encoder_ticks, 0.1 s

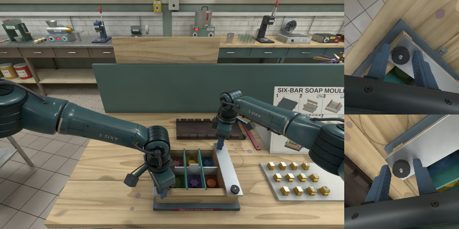R joints 75 22 -84 51 -101 81 141, 604 -200 95, 0 0 -100, -93 37 0, 36. L joints 94 16 -118 100 -90 63 -158, 407 38 93, 0 0 -100, 87 49 0, 36. Torso joints 510. Base. Head 0 36. Camera 117 0 594, 81 0 -59, 0 -100 0
2902,2298,1092,2627,900,2975,3651,36,3118,2235,708,3181,1019,2768,246,36,510,0,0,2048,2047,2457

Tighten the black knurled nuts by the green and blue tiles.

2903,2298,1092,2628,900,2976,3653,36,3119,2235,709,3182,1020,2769,248,41,510,0,0,2048,2047,2457
